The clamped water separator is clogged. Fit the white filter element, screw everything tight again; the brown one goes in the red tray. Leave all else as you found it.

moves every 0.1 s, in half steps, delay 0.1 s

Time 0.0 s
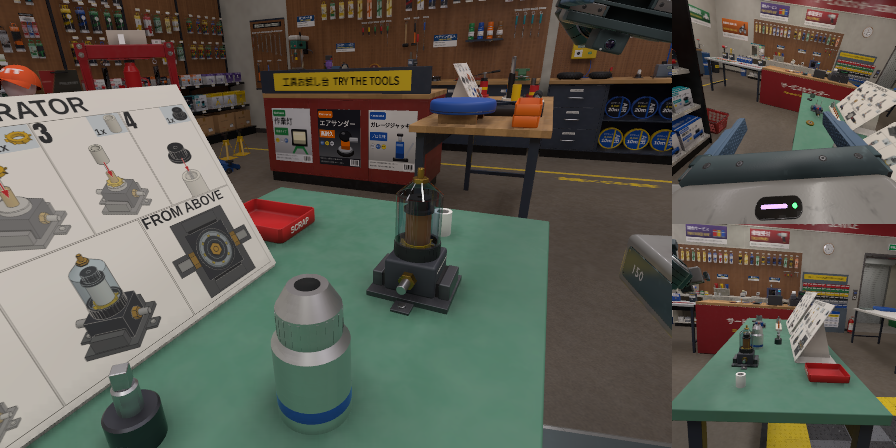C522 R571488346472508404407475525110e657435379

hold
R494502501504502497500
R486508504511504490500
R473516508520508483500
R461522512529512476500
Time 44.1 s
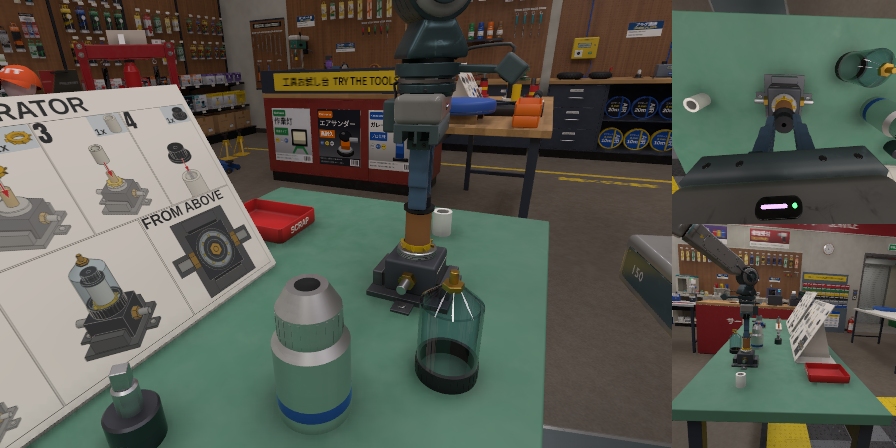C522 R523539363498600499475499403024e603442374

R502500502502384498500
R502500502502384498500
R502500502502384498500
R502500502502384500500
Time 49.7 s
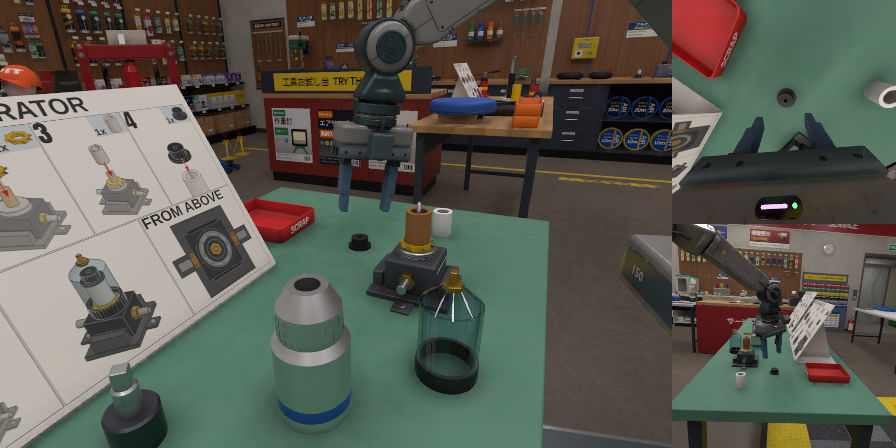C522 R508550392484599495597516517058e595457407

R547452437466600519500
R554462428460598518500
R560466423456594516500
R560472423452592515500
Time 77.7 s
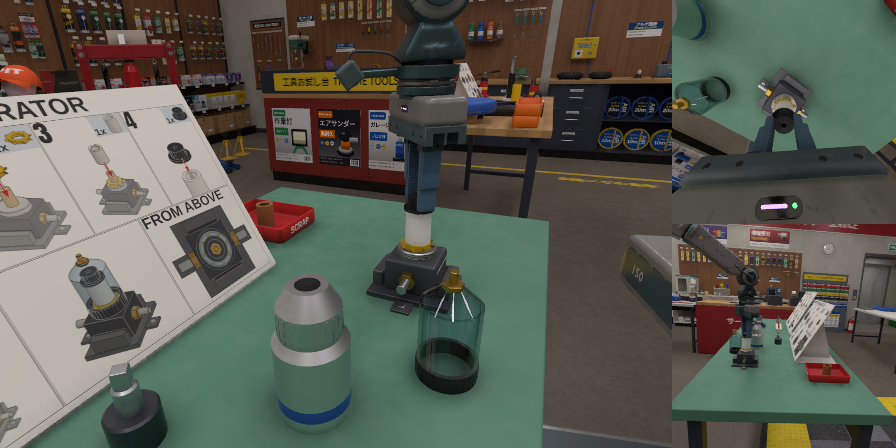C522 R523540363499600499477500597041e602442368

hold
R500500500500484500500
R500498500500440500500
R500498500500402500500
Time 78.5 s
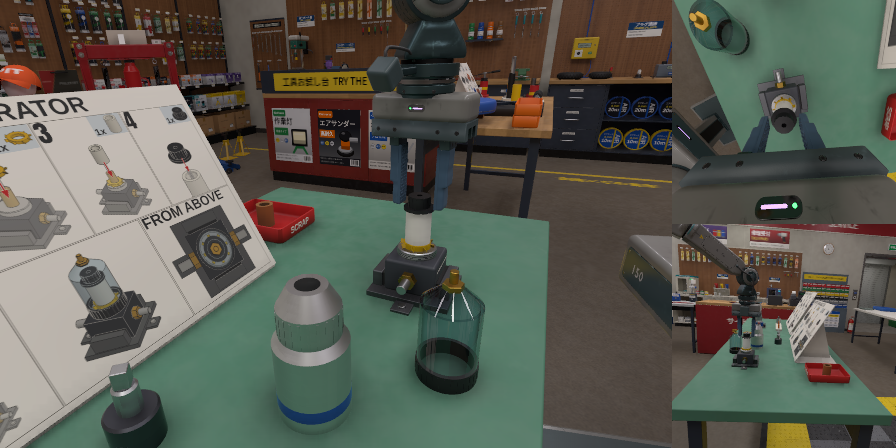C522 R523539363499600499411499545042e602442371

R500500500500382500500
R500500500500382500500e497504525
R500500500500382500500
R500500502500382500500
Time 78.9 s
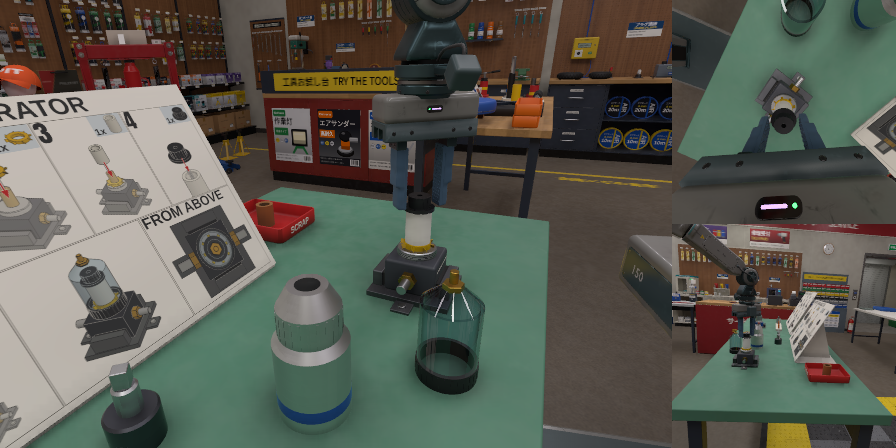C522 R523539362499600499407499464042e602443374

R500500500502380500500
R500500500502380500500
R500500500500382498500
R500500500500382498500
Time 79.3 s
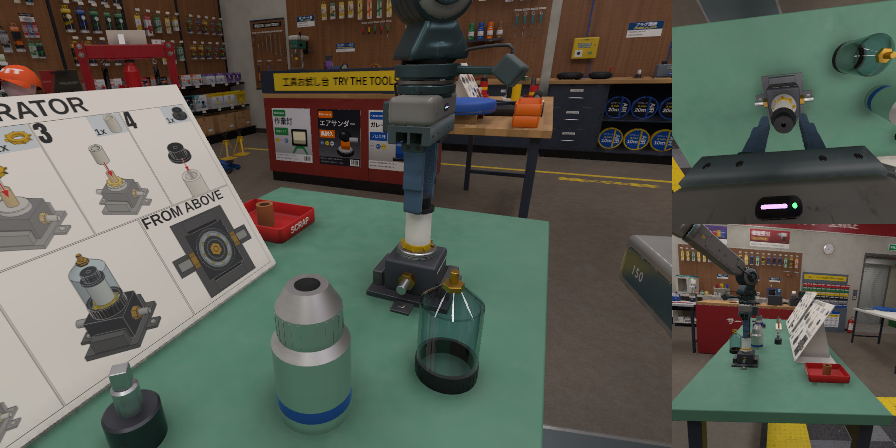C522 R523539363499600500464499407042e602443378

R500500500500382500500e496506531
R502500500500382500500
R502500502500382500500
R500500500502380500500
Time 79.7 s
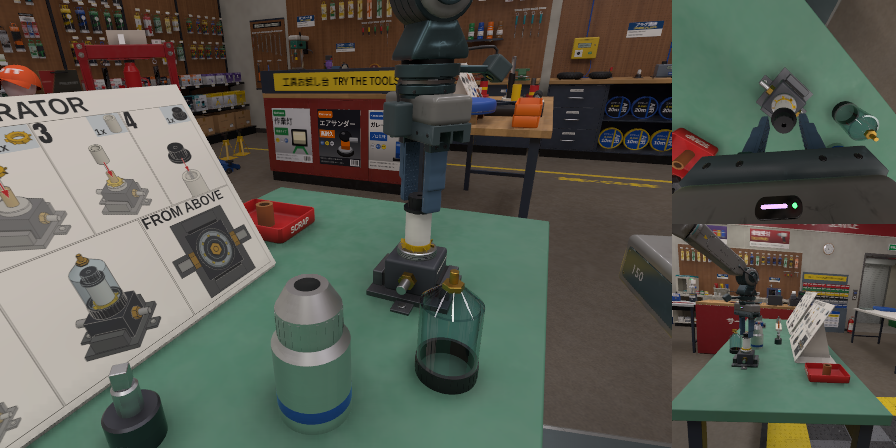C522 R523539363499600499544500410042e601444384

R500500500502380500500
R500502500500382498500e491516538
R498502500500382498500
R498500500500382500500
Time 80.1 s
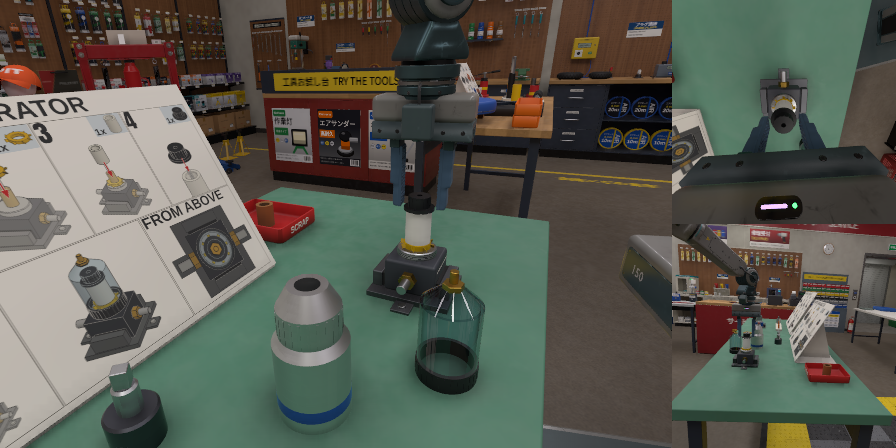C522 R523539362499600499596500472042e600446390

R500500500500382500500
R502500502500382500500e490522546
R500502502500382500500
R500500500500382500500
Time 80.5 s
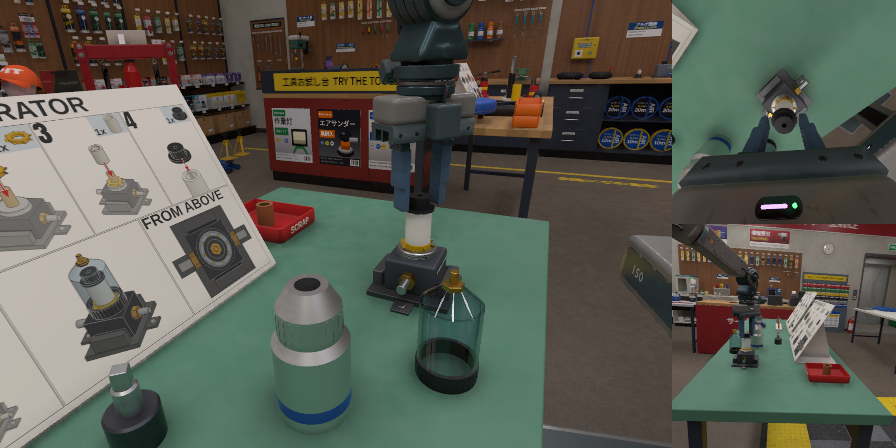C522 R523539363499600499586501552042e599450398

R500500498500380498500
R500500500500380498500e483538549
R500502500500382500500
R500502500500382500500
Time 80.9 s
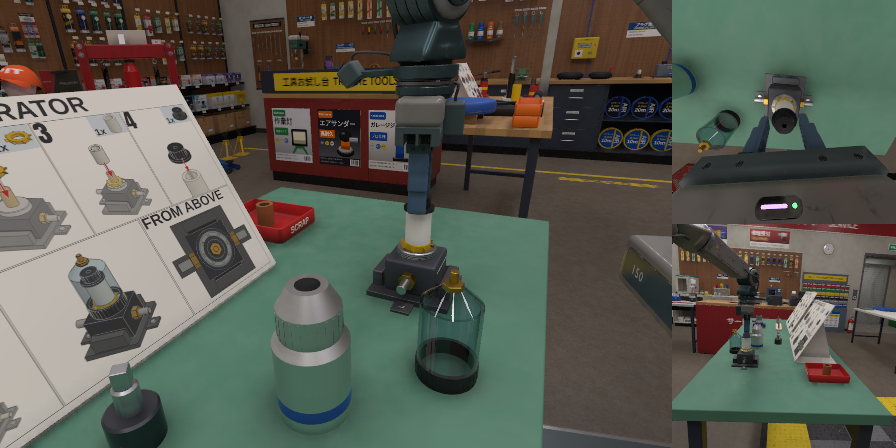C522 R523539363499600499519501598042e596456408

R500500498500382500500
R498502500500398500500e481542539
R500500500500442500500
R500500500500480500500
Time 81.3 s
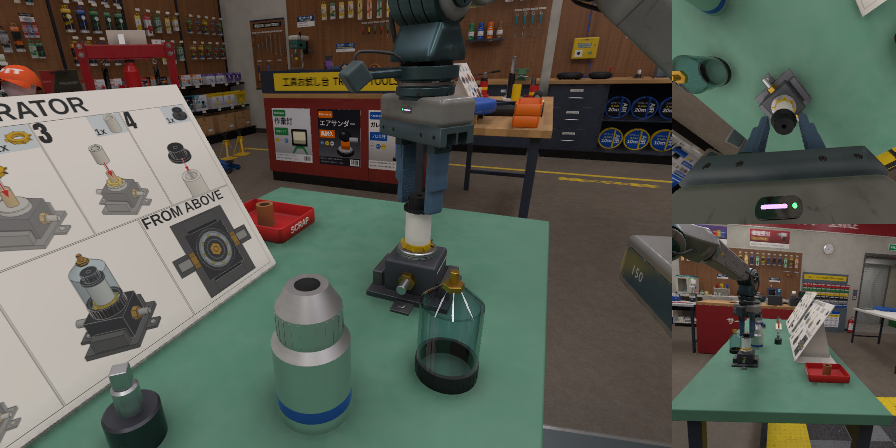C522 R523539363499600499447500585042e593465416

hold
R500500500500500500471
hold
hold
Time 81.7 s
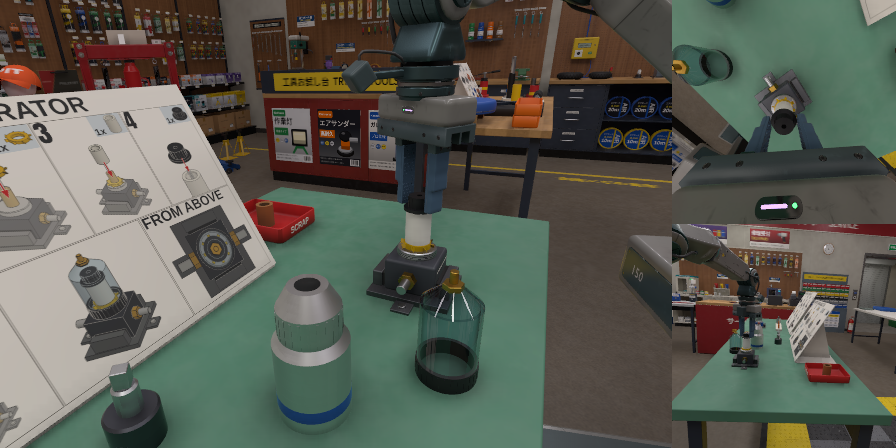C522 R523539363499600499445500583036e592466417

hold
hold
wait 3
R502502500500546500500
R502502500500592500500
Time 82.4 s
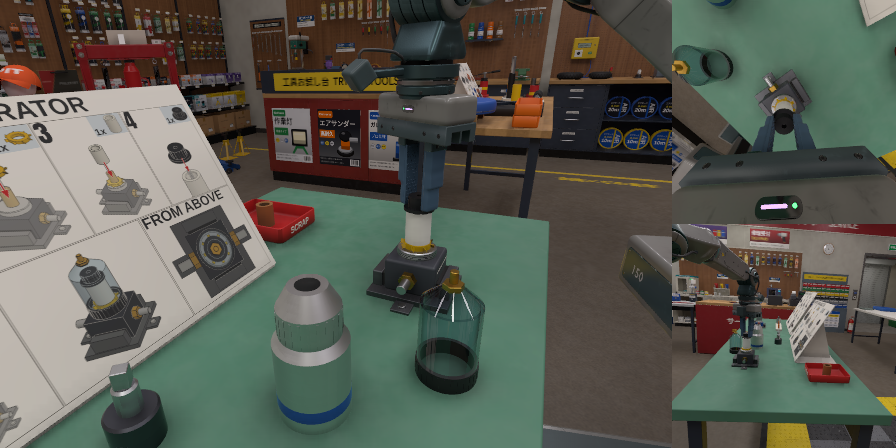C522 R523539363499600499446500584026e592466417

R502502500500618500500
R502502500500620500500
R502502500500620500500
R502502500500620500500e514466456
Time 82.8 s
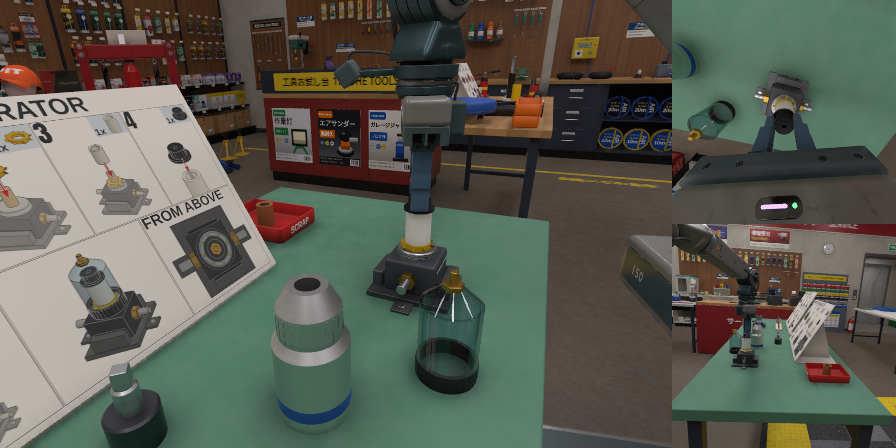C522 R523539363499600499523501597026e595458410

R502500500500620500500
R502500500500620500500
R502500500500620500500
R502500498500620500500
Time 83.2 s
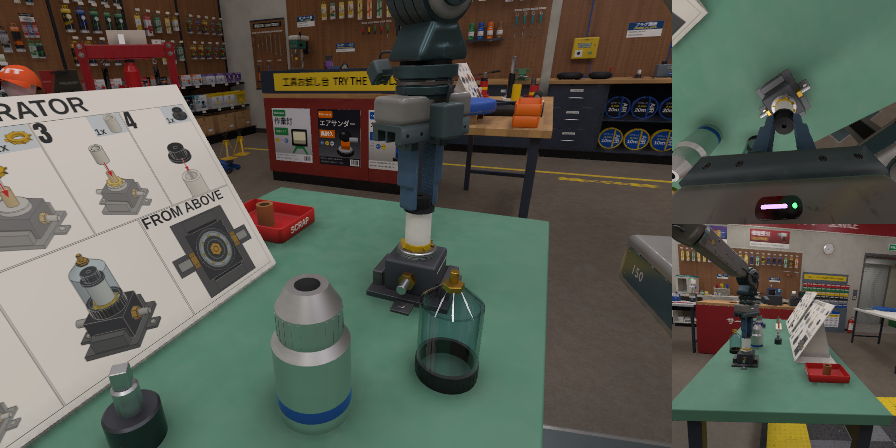C522 R523539363499600499587501549026e598451400

R502500498500620500500
R500500498500618502500
R500500498500618502500e507486467
R500498498500618500500
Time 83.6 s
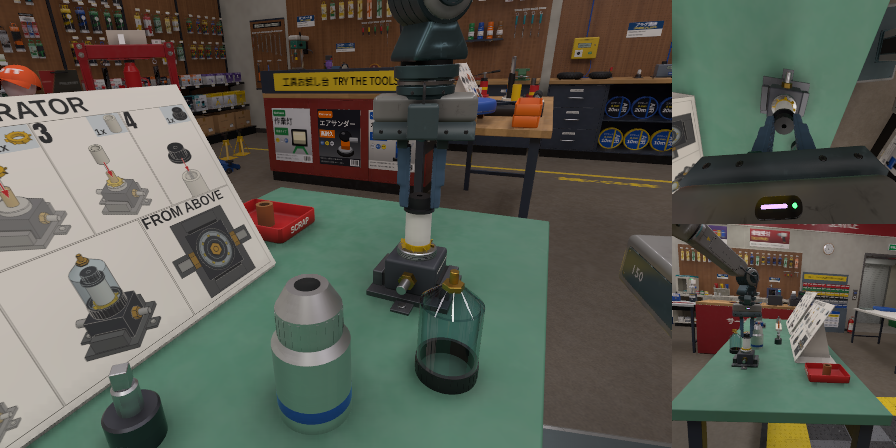C522 R523539363499600499595501468026e600447391

R500498498500618500500
R500498498500618500500
R498498498500620502500
R498498498500620502500
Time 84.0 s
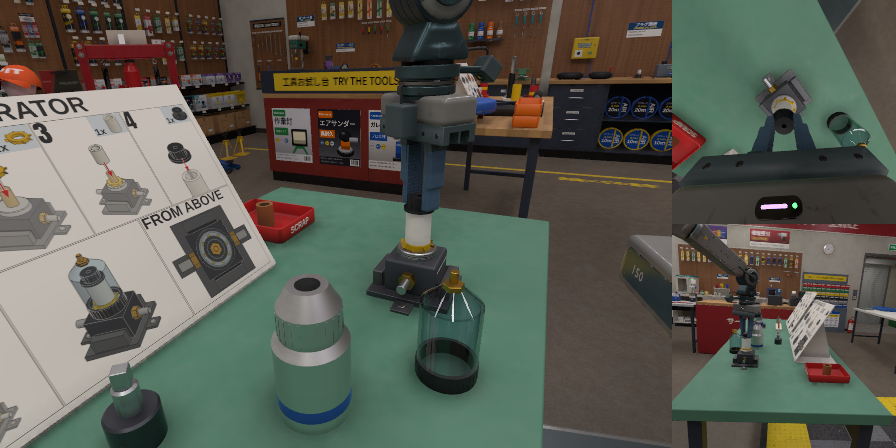C522 R523539363499600499541500409026e601445385

R498498500500618500500
R498498500500618500500
R498498500500618502500
R498498500500618502500
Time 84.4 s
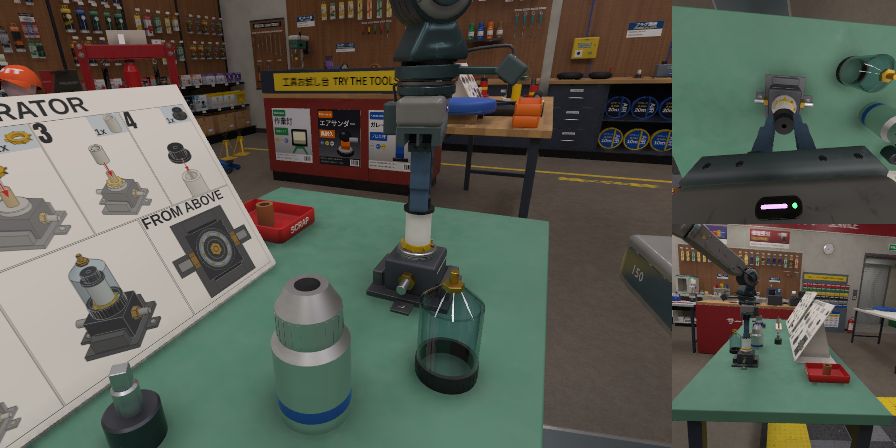C522 R523540362499600499460499408026e602443379

R498496500500618500500e502498486
R498496500500620500500
R500496502500620500500
R500496502502620500500
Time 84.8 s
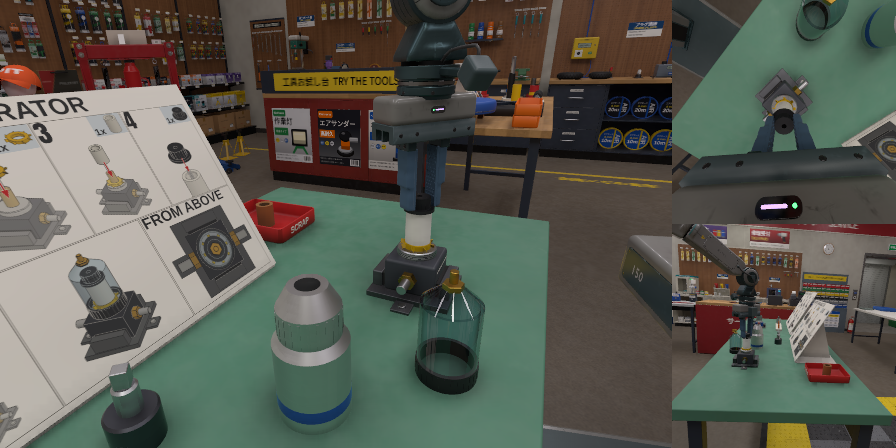C522 R523540362499600499409499458026e602443375

R500496502502618500500
R500496502502618500500
R500496502500618500500
R502496502500620500500
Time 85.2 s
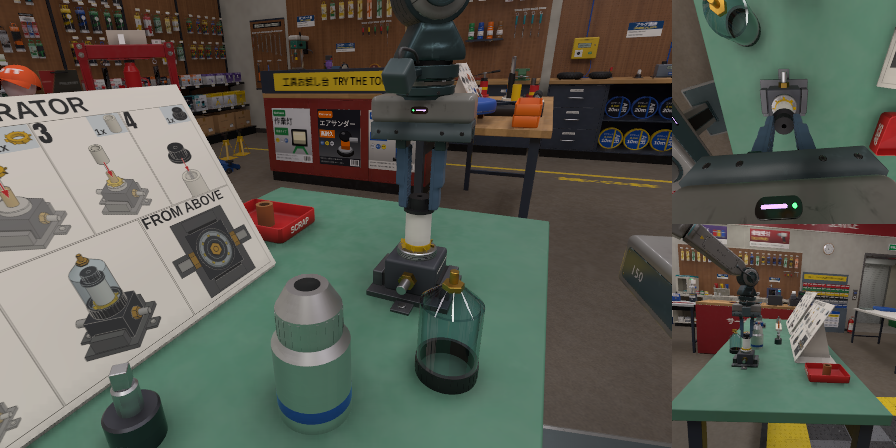C522 R523540362499600499412500548026e602443371

R502496502500620500500
R502496502500612500500
R502496502502572500500
R502496500502530500500
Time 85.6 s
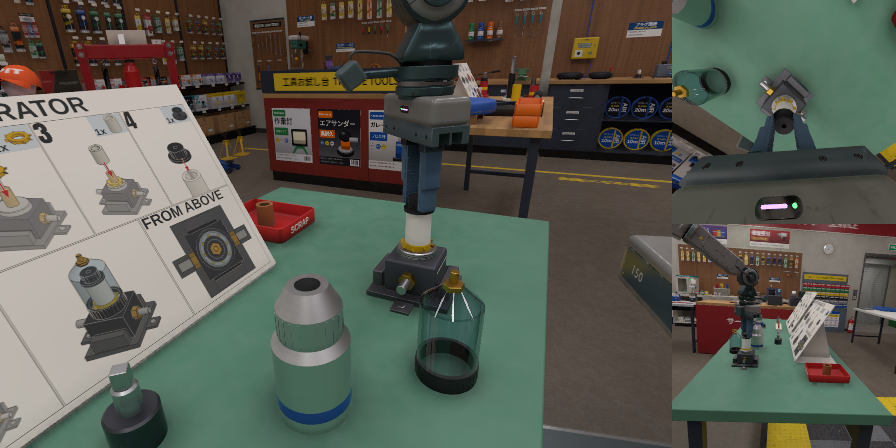C522 R523540363499600499472501596026e602442367

hold
hold
R502500500500500500500
hold
hold
hold
R500500500
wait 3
R500500500500500500516
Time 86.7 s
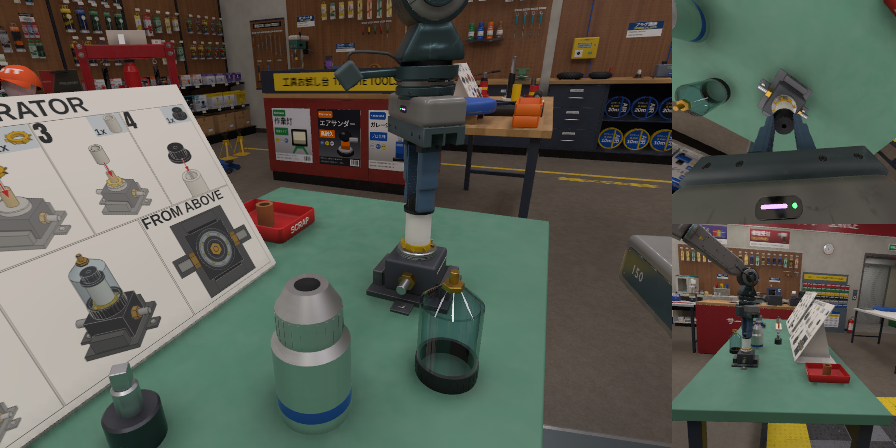C522 R523540363499600499478501598026e602442367

hold
hold
hold
hold
R502498500500470500500
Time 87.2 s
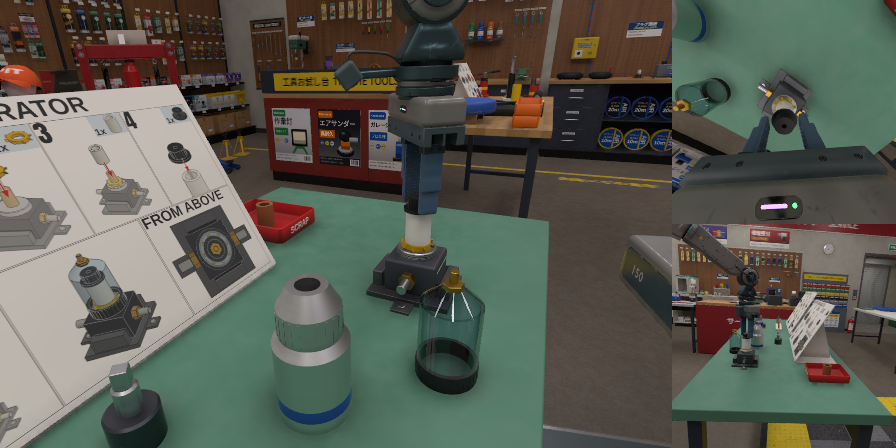C522 R523540362499600499478501598042e602442367

R502496500500426500500
R502496502500394500500
R502498500500384500500
R502500500500382500500
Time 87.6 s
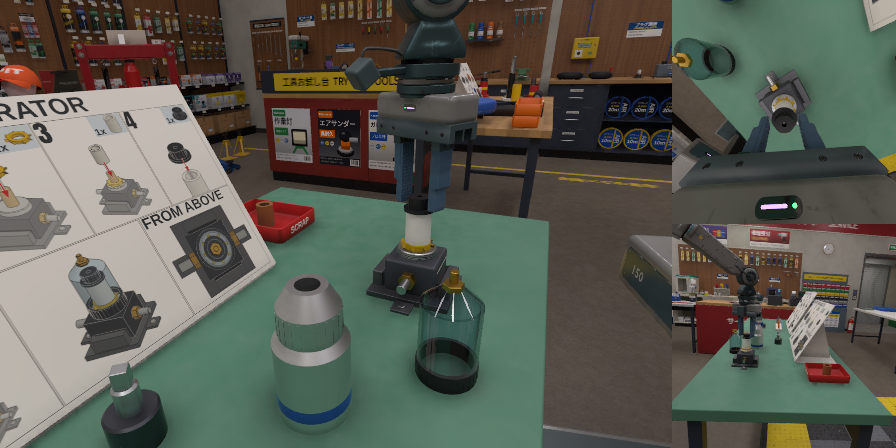C522 R523539363499600499432500573042e603442368

R500500500500382500500
R498500502500384500500
R500500500500384500500
R500500500500382500500
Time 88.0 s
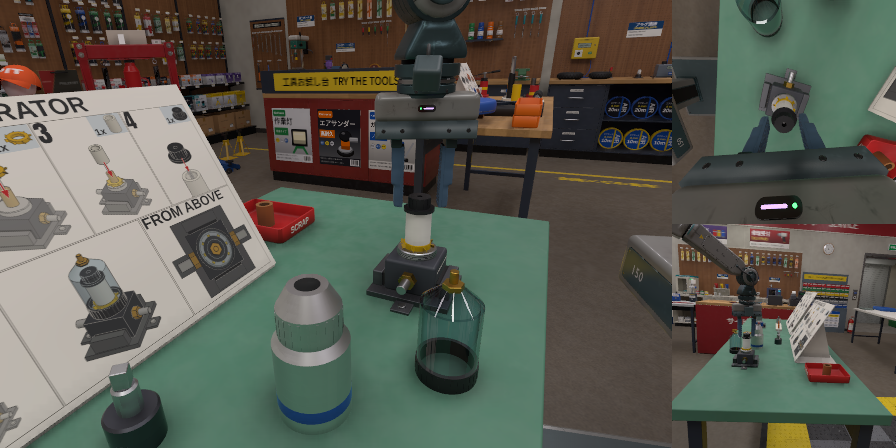C522 R523539363499600499400499501042e603442371

R500502500500382500500e497504525
R500502500502382500500
R500500500502384500500
R500498500500384500500
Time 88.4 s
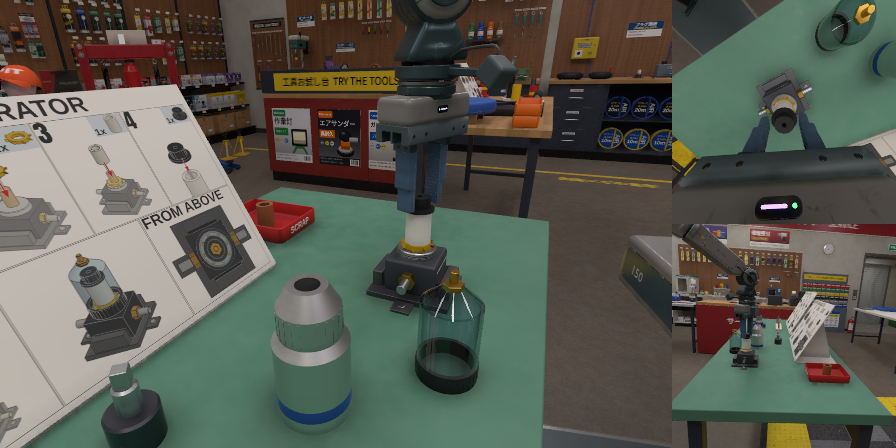C522 R523540363499600500432499427042e602443375

R500500502500384498500
R500502502500382498500
R500500500500382500500
R500500500500382500500e496506529
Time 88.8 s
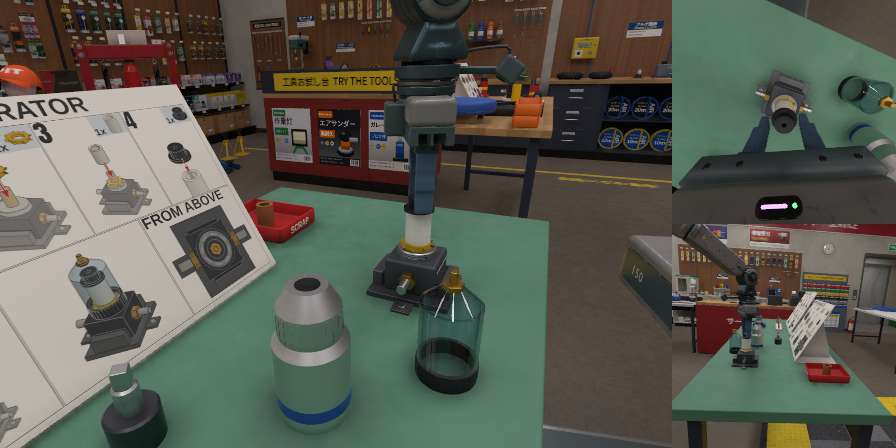C522 R523540363499600499506499400042e602444379

R500500500500384500500
R500502500500384500500
R500500500500382500500
R502500500502382500500
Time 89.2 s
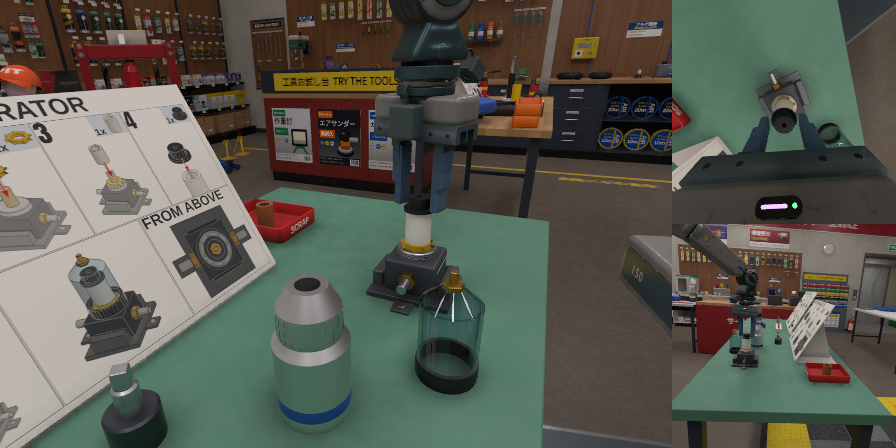C522 R523540363499600499577500436042e601445385

R500500500502384500500e493514537
R500502500500384498500
R500500502500382498500
R500502500500382500500
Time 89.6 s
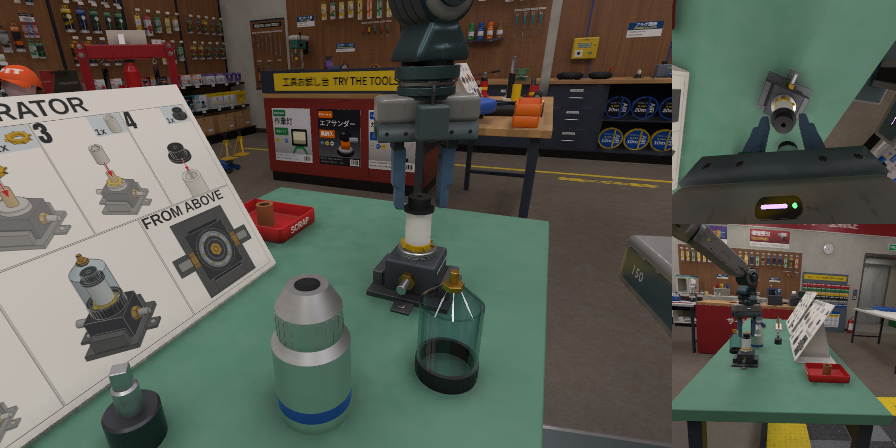C522 R523539363499600499599501513042e600447392

R500502500500384500500
R500502500500384500500
R498500500500382500500
R500500500500382500500e485532551
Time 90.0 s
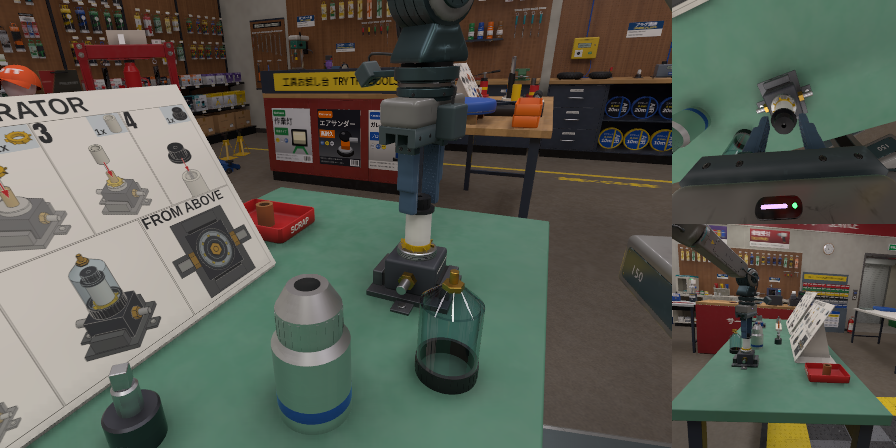C522 R523540363499600500558501581042e598451400

R500500500500384498500
R500502500500384498500
R500502500500384500500
R500502500500412500500
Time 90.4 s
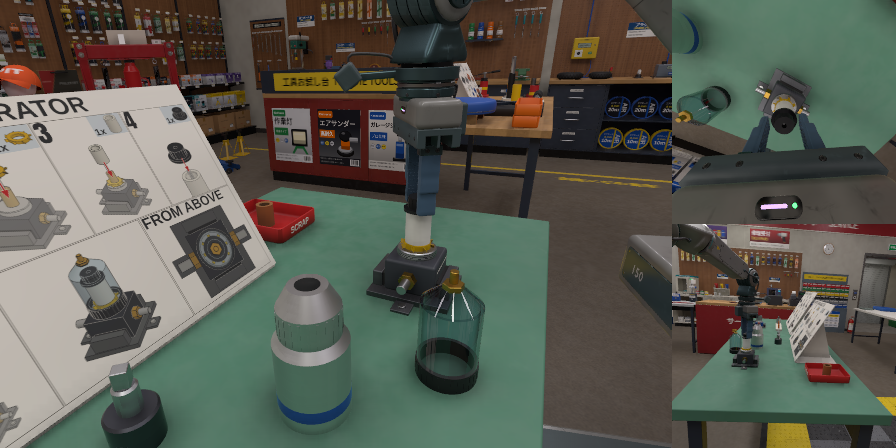C522 R523540362499600499480500598042e595458409

R500500500500456500500
hold
R500500500500498500472
R500500502500500500500
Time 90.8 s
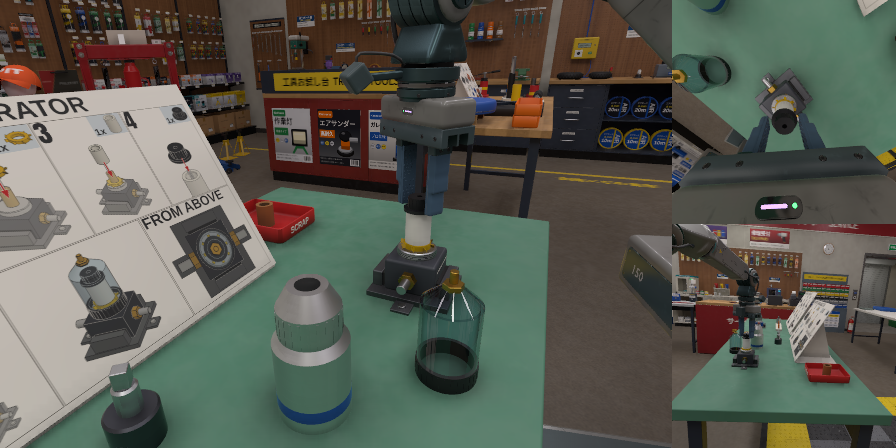C522 R523540362499600499452500588042e594461414

R500500500
hold
hold
hold
R500500500500500500510
R500500500500500500506
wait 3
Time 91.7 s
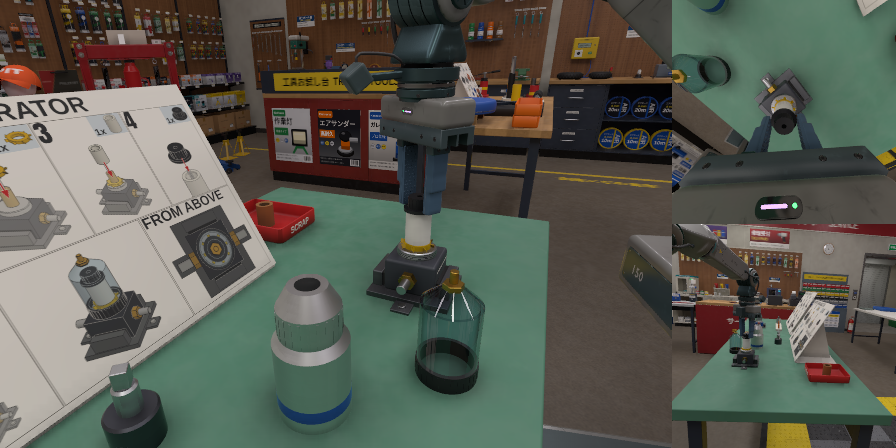C522 R523540363499600500452500588037e594461413

hold
hold
R502496500
R502494500
hold
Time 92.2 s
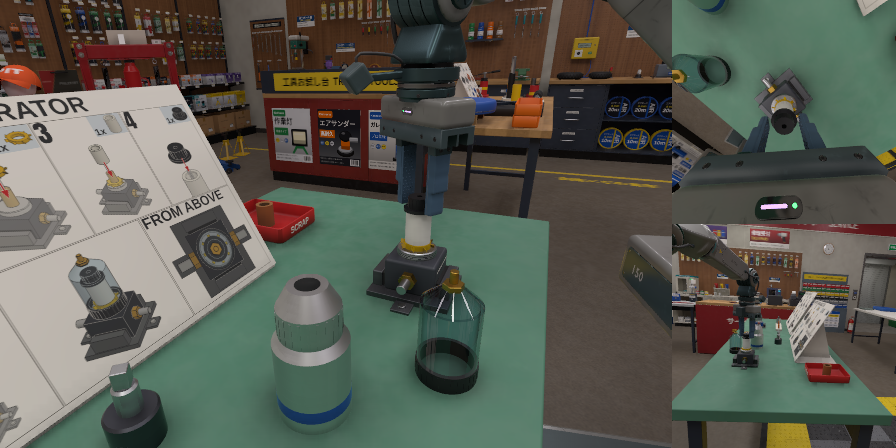C522 R523539363499600499452500588043e594461413

hold
R498500500500500500471
hold
R500500500
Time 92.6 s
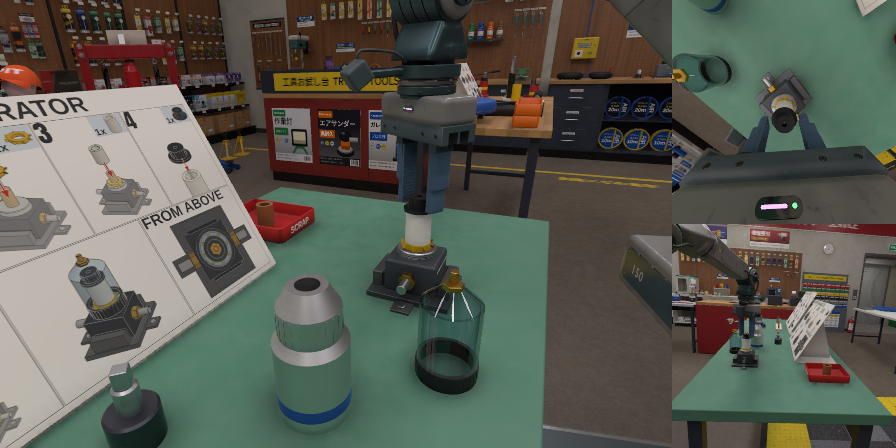C522 R523539363499600500452500588031e594461413

hold
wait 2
R500500500500546500500
R500500500500592500500
R500500500500616500500e514466460
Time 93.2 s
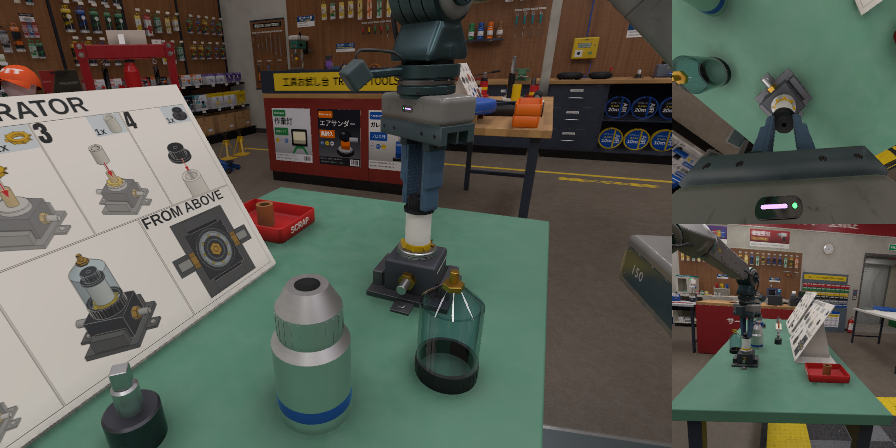C522 R523539363499600499461500592025e594460412

R500500500500616500500
R500500500500618502500
R500500500500618502500
R500500500500618500500
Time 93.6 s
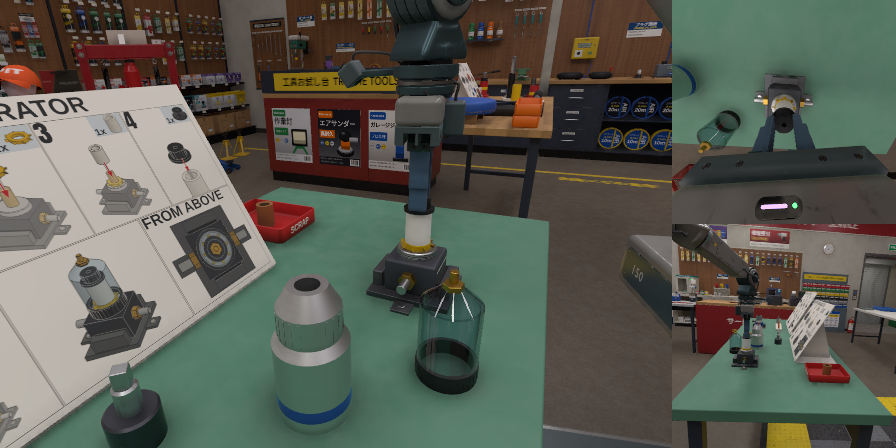C522 R523539363499600499540501592025e597453404

R500500500500618500500
R500498500500618500500
R500498500500618500500
R500498500500618500500
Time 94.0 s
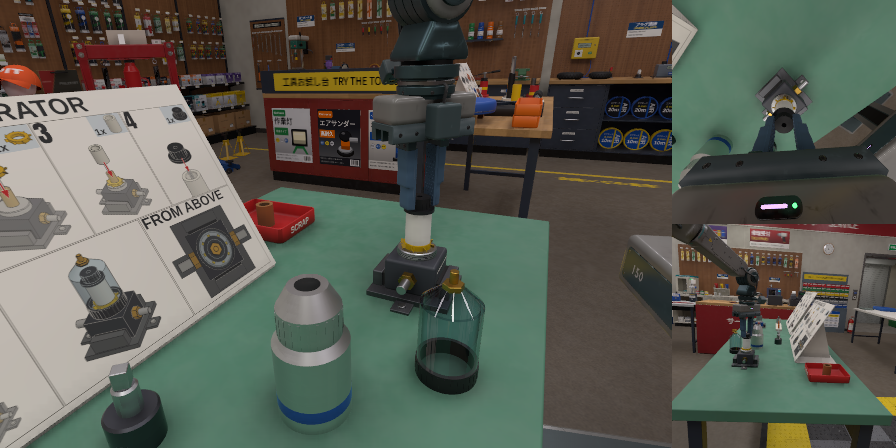C522 R523539363499600499595501532025e600448394

R500498500500618500500
R500498500502616500500e504490471
R500498500502616500500
R500498500500618500500
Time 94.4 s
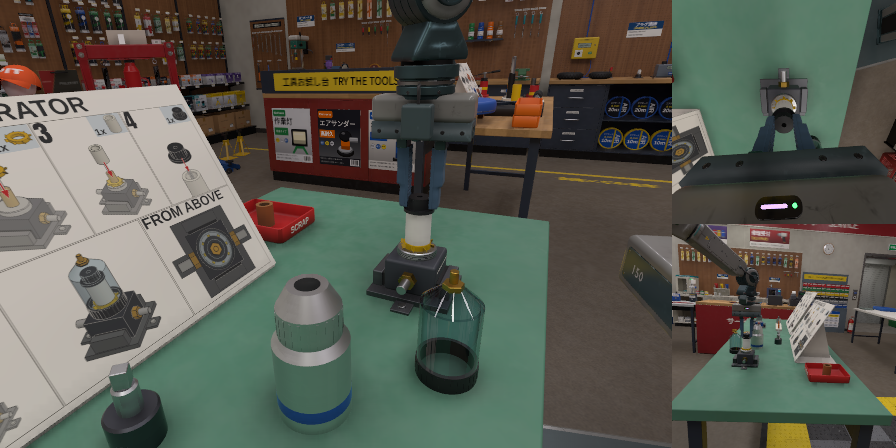C522 R523539363499600499588500453025e601445387

R500498500500618502500
R500498500500618502500
R500498500500618500500
R500498500500618500500
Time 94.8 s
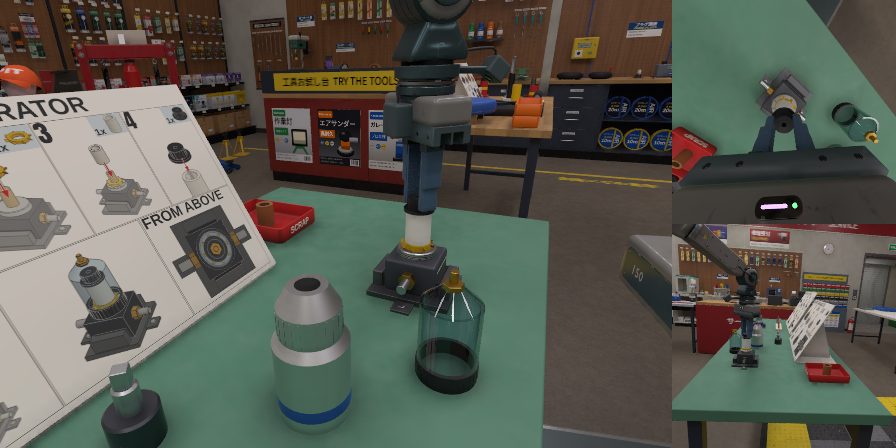C522 R523539363499600499526500403025e602444381

R500498500500618500500
R500498500500618502500
R500498500500618500500
R500498500500618500500
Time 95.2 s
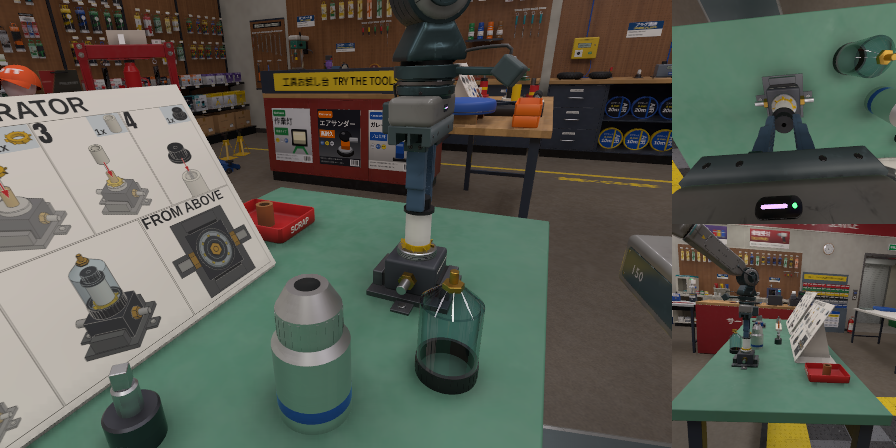C522 R523540363499600499446499416024e602443376

R500498500500618500500e502498488
R500498500500618500500
R500498500500612500500
R500498500500588500500
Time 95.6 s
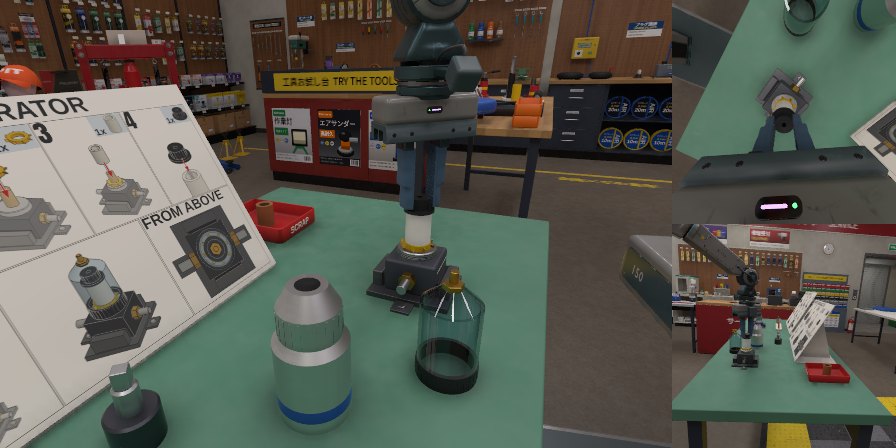C522 R523540363499600499402499482024e602443373

R500498500500562502500
R500498500500546502500
R500498500500544500500
R500500500500544500500
